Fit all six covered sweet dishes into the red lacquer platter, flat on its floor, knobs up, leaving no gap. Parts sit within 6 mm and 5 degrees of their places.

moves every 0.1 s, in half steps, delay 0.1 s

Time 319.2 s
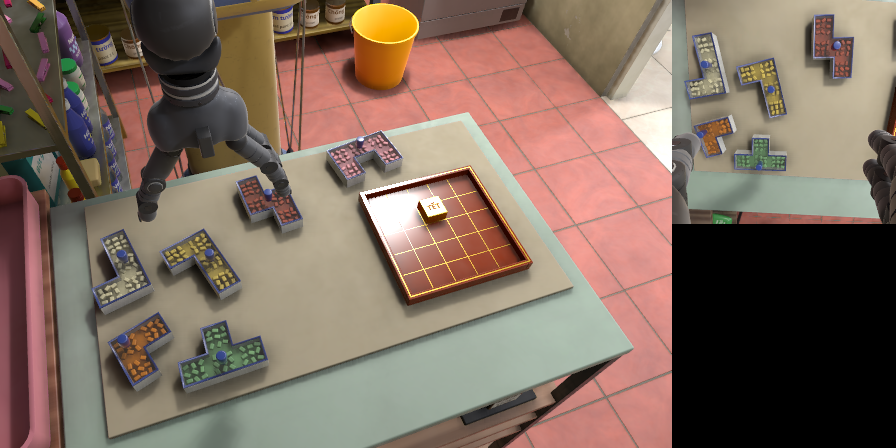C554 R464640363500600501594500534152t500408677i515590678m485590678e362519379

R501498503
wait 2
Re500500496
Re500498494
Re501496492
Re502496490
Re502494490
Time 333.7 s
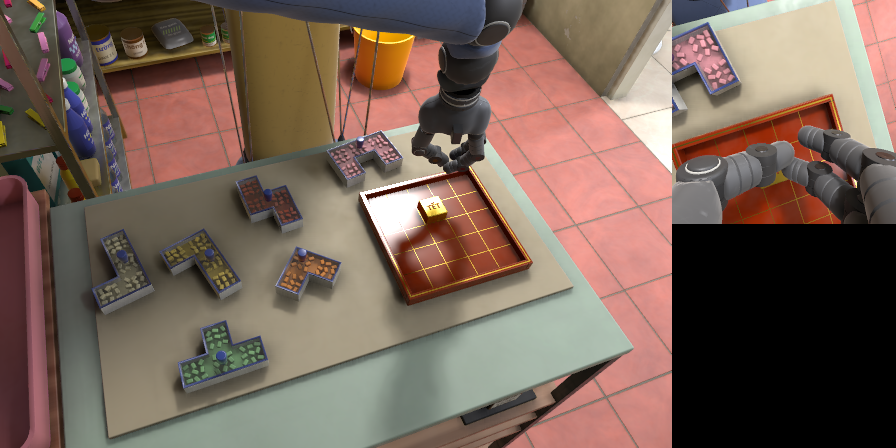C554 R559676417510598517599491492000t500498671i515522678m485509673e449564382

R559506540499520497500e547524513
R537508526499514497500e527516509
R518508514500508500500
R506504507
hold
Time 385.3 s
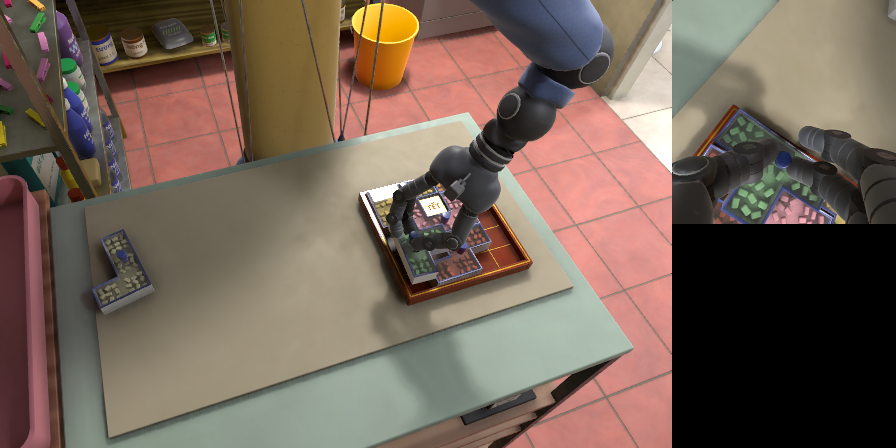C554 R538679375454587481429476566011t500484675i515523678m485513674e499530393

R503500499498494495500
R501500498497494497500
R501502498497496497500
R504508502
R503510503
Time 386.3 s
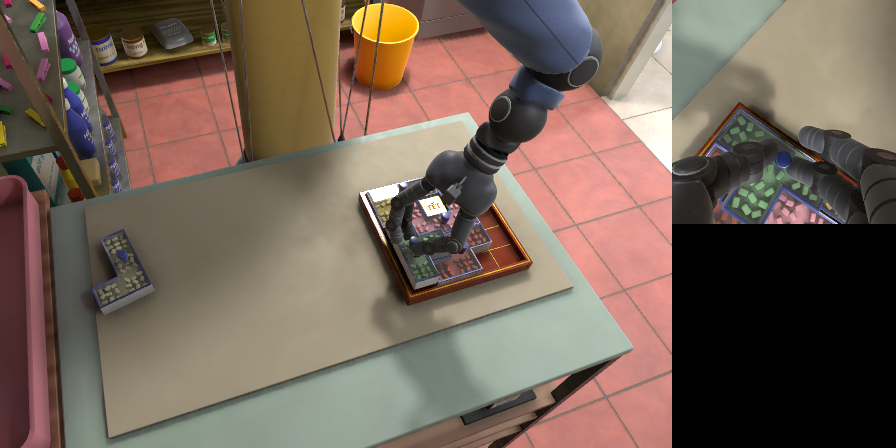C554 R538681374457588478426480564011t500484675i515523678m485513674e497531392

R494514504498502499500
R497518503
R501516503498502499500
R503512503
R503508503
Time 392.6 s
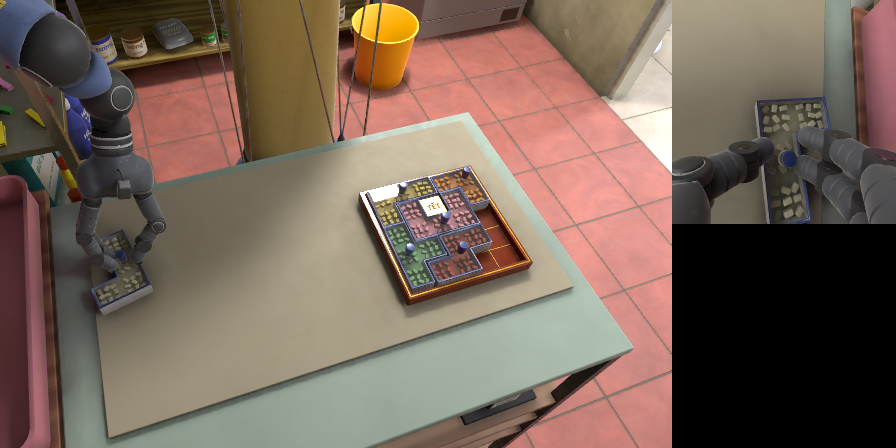C554 R418689369497587451410476464018t500481677i515523678m485520678e335539418

Rt500520491m500487495
Rt500520490
Rt500518490
hold
Rm500485494
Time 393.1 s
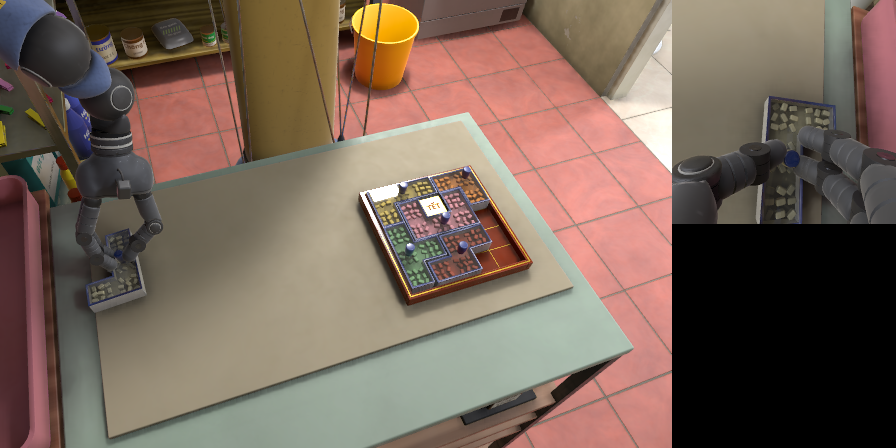C554 R418689369496587451410476464007t500492673i515523678m485520677e336539418

hold
hold
R504480502e484506517
R506460502e470508531
R515440506e474506530
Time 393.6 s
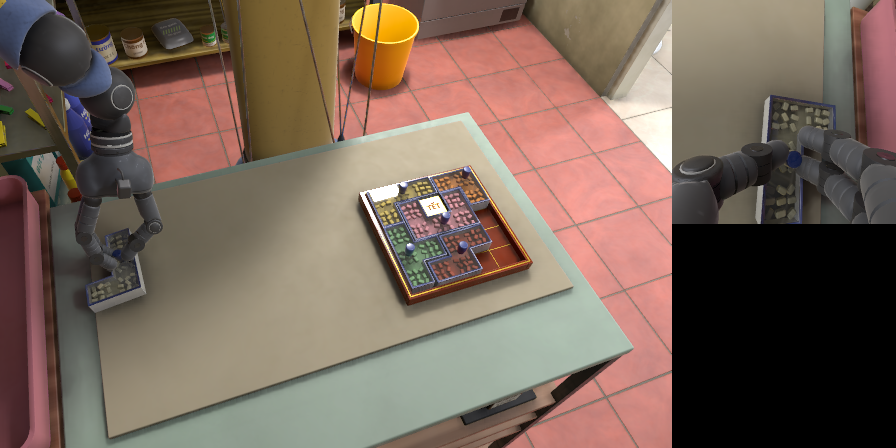C554 R418688369496587451410476464006t500494672i515523678m485521677e335539419

R533428509e491498511
R561430510e523492475
R585442509499502502500
R599458513
R607470514
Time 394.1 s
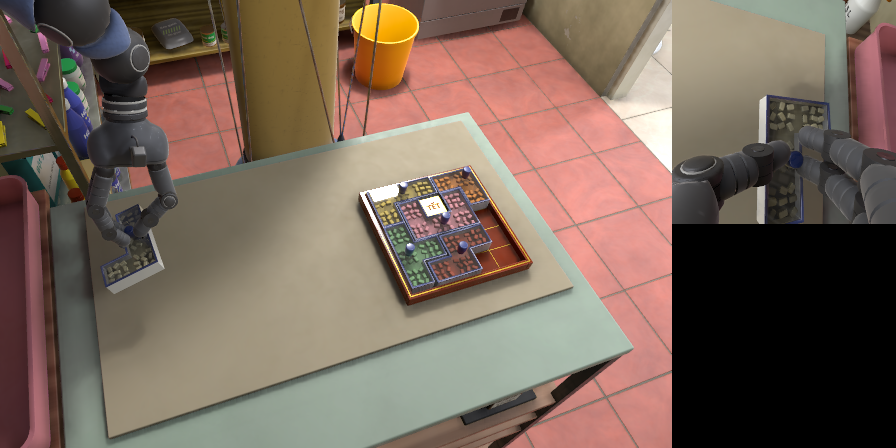C554 R430672371497587451410476464005t500494671i515523678m485522678e338538416

R608482517499502502500
R608490517e626504416
R610496517e636502422
R607498519
R597498517499502502500e629500445
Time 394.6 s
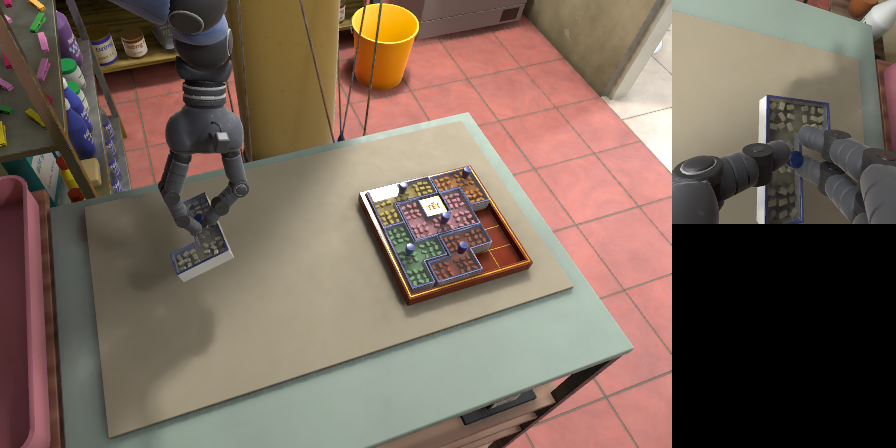C554 R458668374496587450409476466005t500494671i515523678m485522678e370539393

R587496515e621490455
R587496515
R595496516497500501500
R603496517
R607498519499502502500
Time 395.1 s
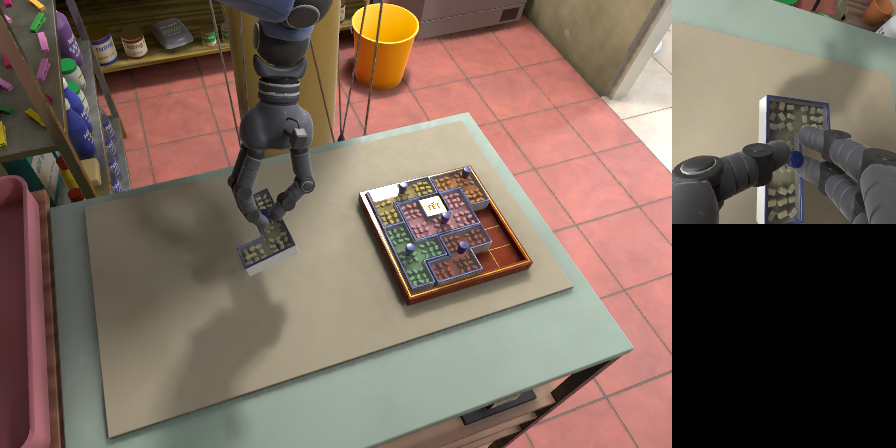C554 R483668377495586450409475466005t500494671i515523678m485522678e404539381

R607498519499502502500e626508490
R608496517
R603496517497500501500
R599498517e621482505
R597496517e622466509
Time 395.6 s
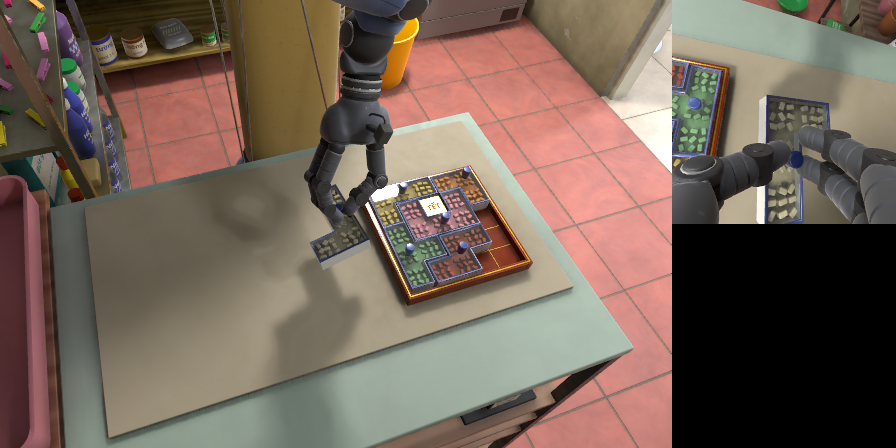C554 R512669381493586449409473468005t500495671i515523678m485522678e439541378

R600494516499502502500e616472514
R599496517e619466521
R602496516e615466526
R599496517498500499500e602480530
R599496517e604474537
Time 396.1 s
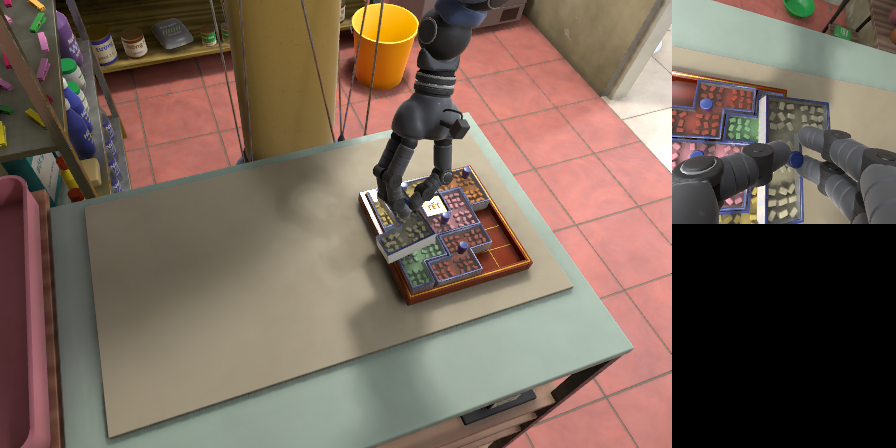C554 R539669384491585448409472469005t500495671i515523678m485522678e474532383

R600496515e601480538
R603496517500500500500
R603498517e599490548
R602508516497502501500
R597520517
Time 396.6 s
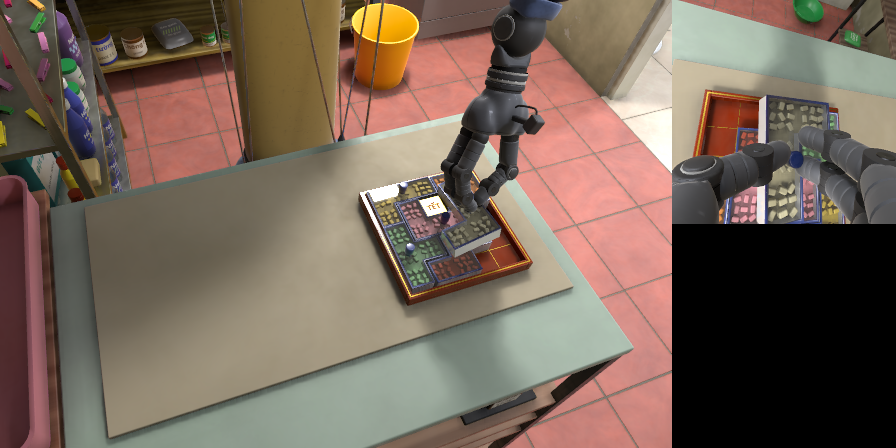C554 R570669388491585448409471470005t500495671i515523678m485522678e507528398

R570534514e554542536
R541540506e526550520
R516534504e508546508
R503520503e499532502
R499506502e496514498
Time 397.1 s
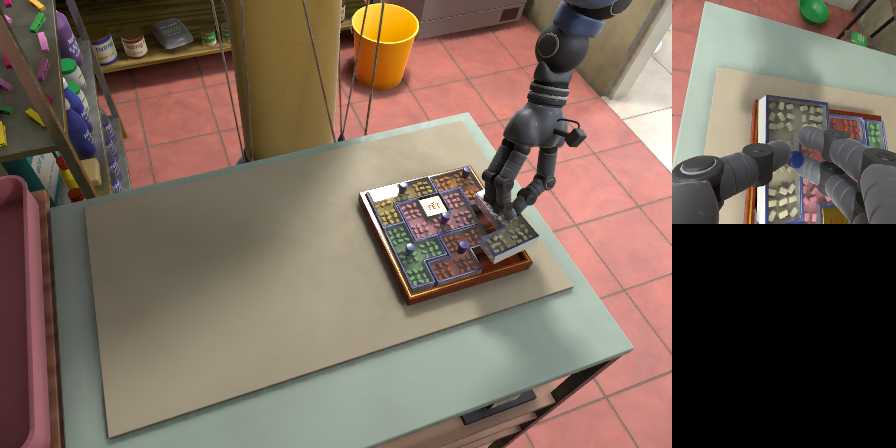C554 R583678390489584447409470471005t500495671i515523678m485522678e515537404

Re498508499
hold
hold
hold
hold
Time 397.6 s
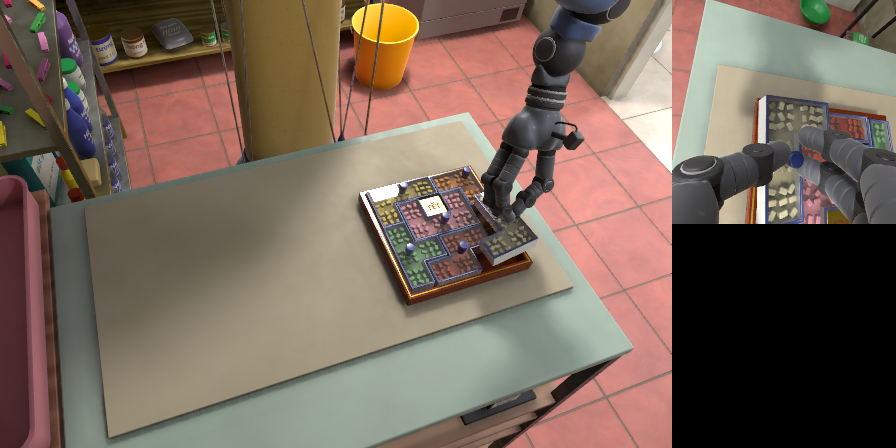C554 R583679390490584447409471471005t500495671i515523678m485522678e515538403

R497498501
hold
hold
R498498504
hold
hold
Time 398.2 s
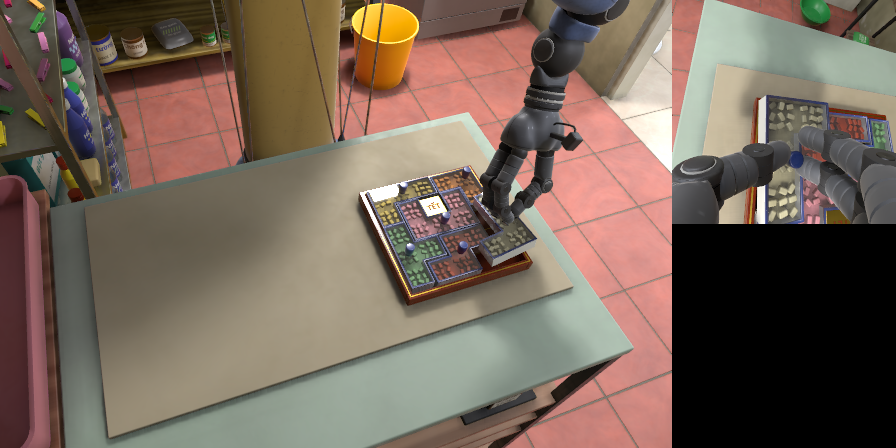C554 R583680390490584447409471471005t500495671i515523678m485522678e515539403

R500494500500502504500
R502490501501504509500
R503492499501506513500
R503496499499508517500
R503500499499506517500
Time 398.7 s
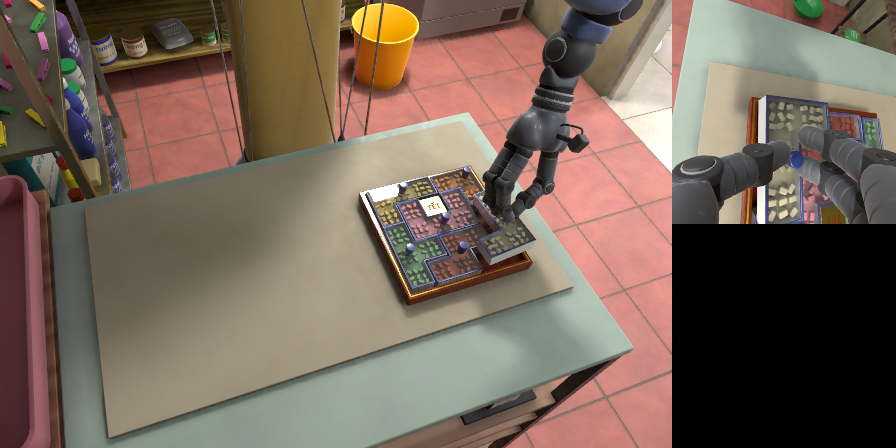C554 R583679390482584448410464474005t500495671i515523678m485522678e518539406

R504500502499504513500
R500498500500504506500
R499496502
hold
hold
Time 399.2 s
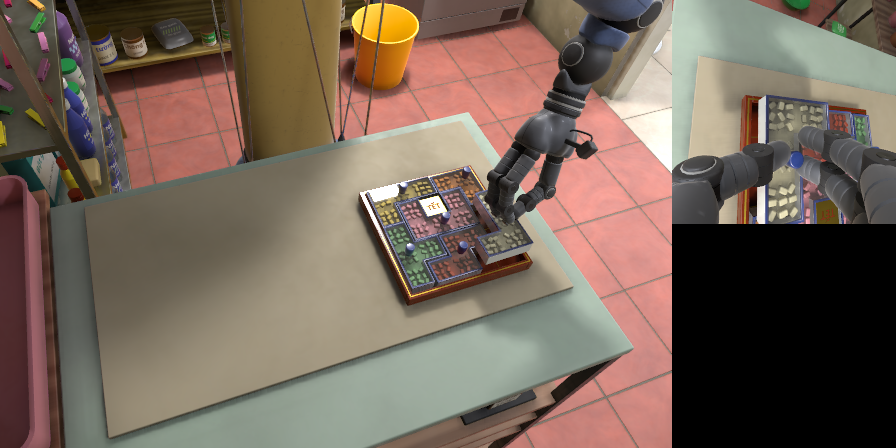C554 R583679389474582449412458476005t500495671i515523678m485522678e524542411

R499504502
R501510503
R501514503
R500516500
R500518500
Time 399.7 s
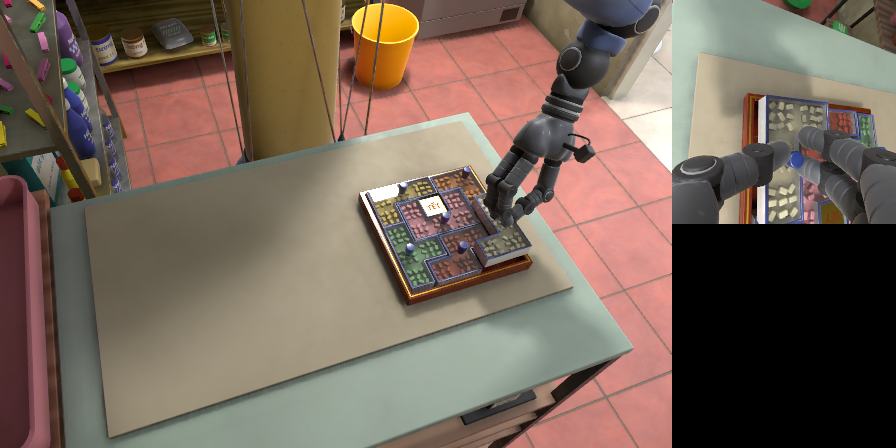C554 R583682389474582449413458476005t500495671i515523678m485522678e524544411

R499518502
R498518504
R498518504
R499514502
R499506502
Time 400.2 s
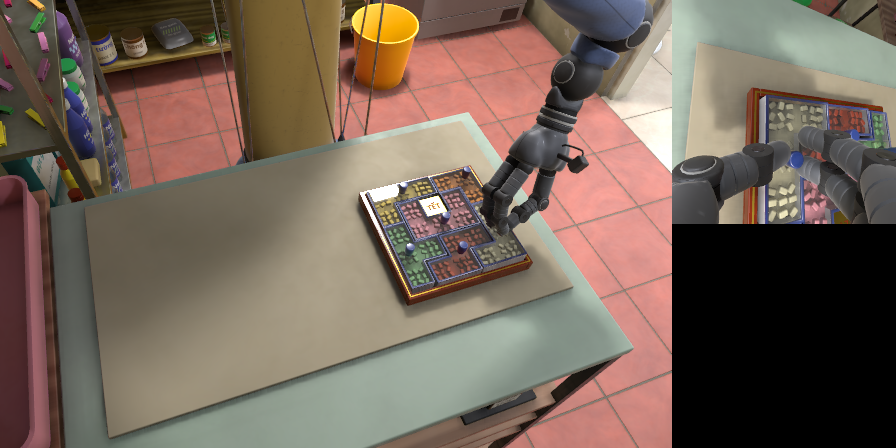C554 R583688389474582449413458476005t500495671i515523678m485522678e525549412

R499500502
hold
hold
R499500502t500510495m500487496
R499502502t500503498m500495499
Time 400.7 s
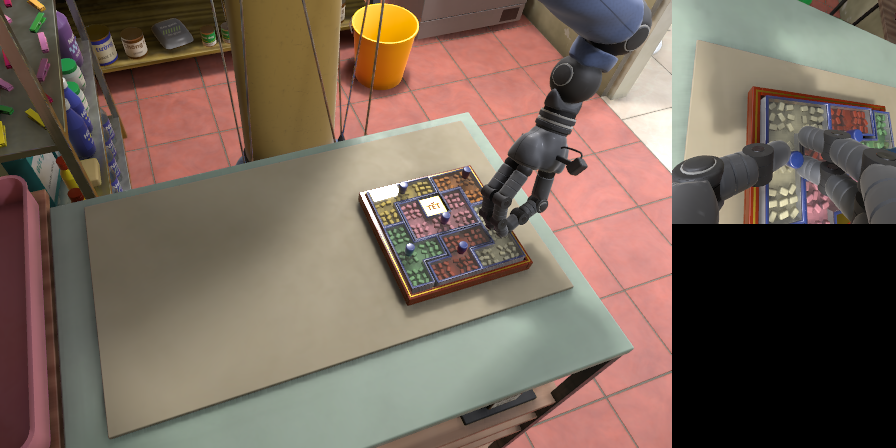C554 R583689389474582449413458476005t500495671i515523678m485522678e525550413

Rt500499500i500501500m500501500
R499498502t500497500i500503500m500502500
R499482502t500496501i500504500m500503500
R499460502500502500500t500495501i500505500m500503500
R497436501t500479503i500512500m500512500
R491420501t500477504i500509500m500510500
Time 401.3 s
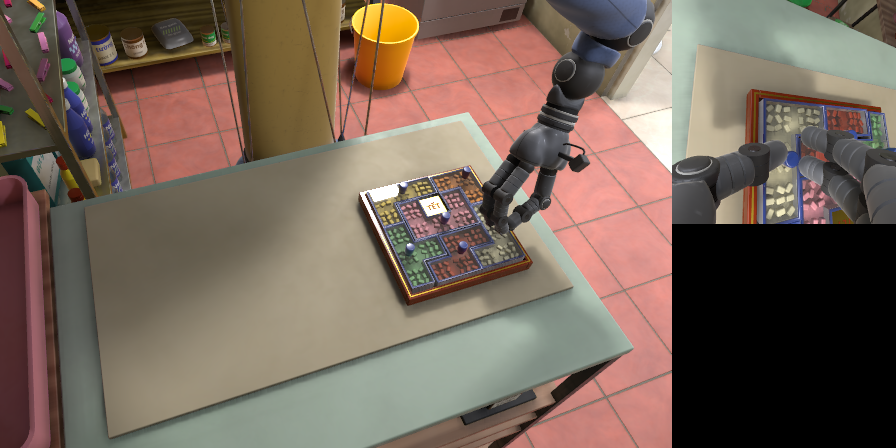C554 R583685389474582449412458477013t500491672i515526678m485526678e525547412

R477410493t500480504i500505500m500505500
R462408482t500490502e467422469
R444418472500500500500t500495501i500499500
R432430470e467392480
R425448467e474396489
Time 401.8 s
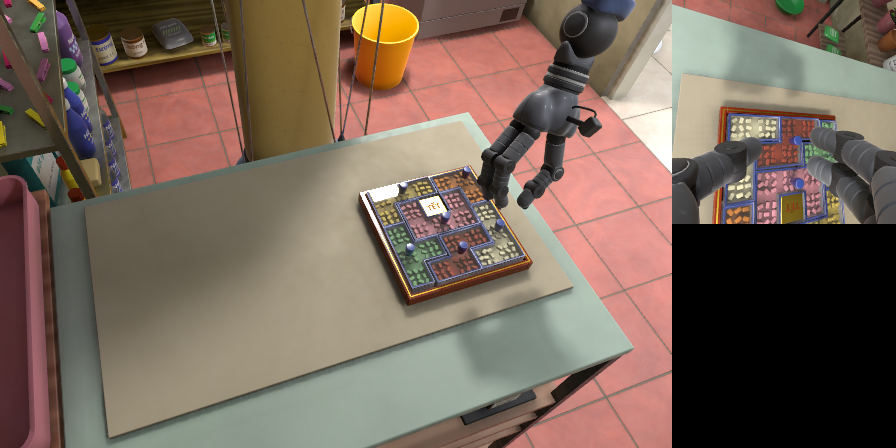C554 R576663385474582449412458477044t500467676i515534678m485534678e516527404

R431460469e462432482
R445478475e458474476
R466488484e472490484
R484494491
hold
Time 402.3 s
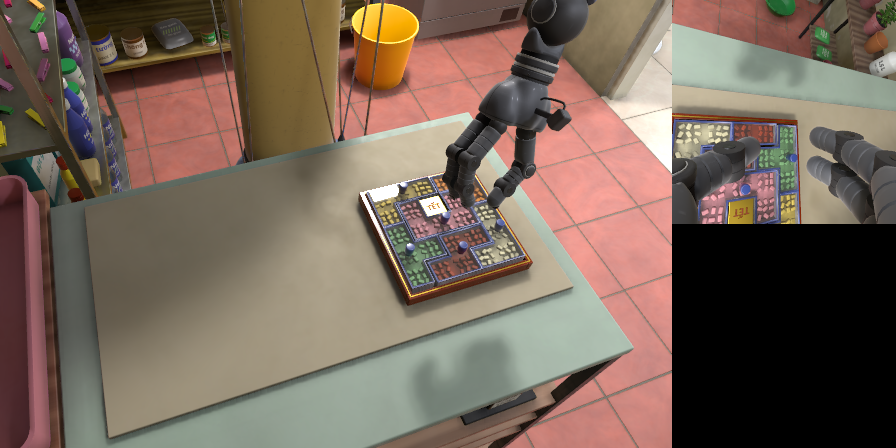C554 R560654378474582449412458477045t500466676i515533678m485533678e507510399

hold
hold
hold
hold
hold
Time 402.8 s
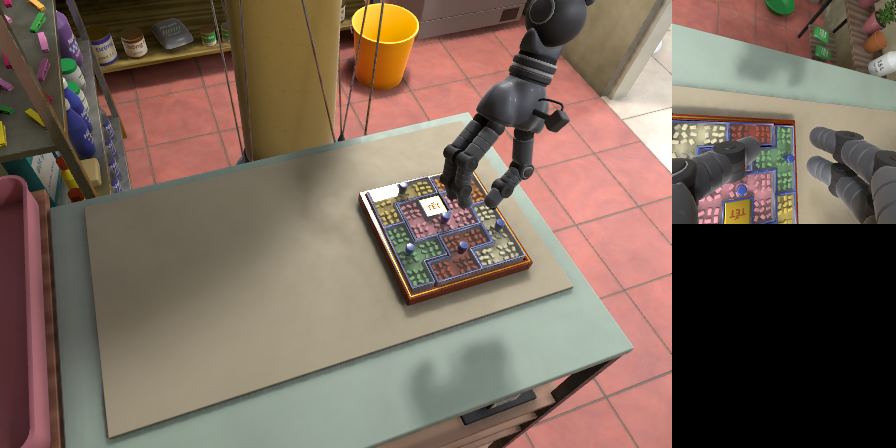C554 R559654377474582449412458477045t500466676i515533678m485533678e506510399

hold
hold
hold
hold
hold
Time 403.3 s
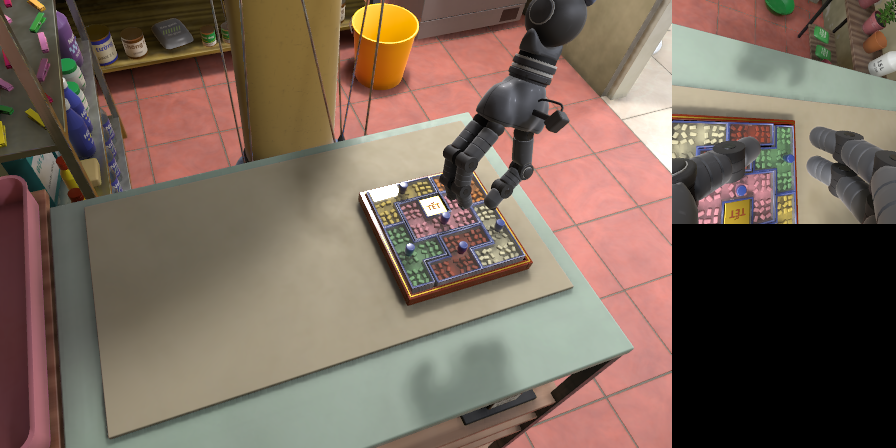C554 R559654377474582449412458477045t500466676i515533678m485533678e506510399

hold
hold
hold
hold
hold
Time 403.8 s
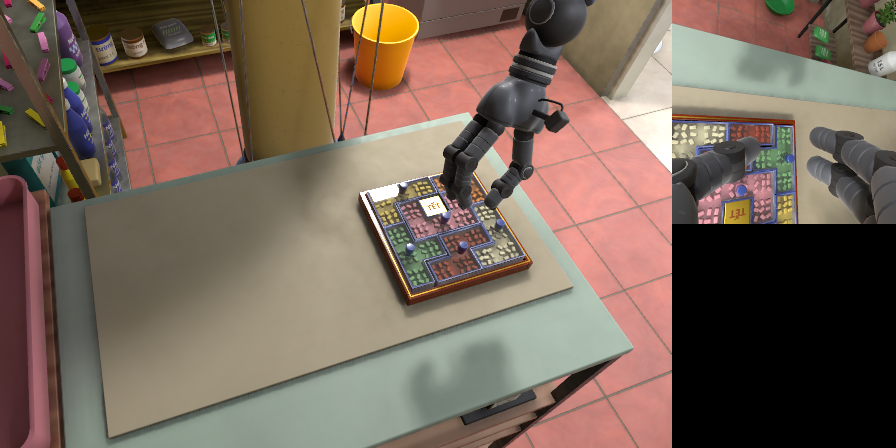C554 R559654377474582449412458477045t500466676i515533678m485533678e506510399

done
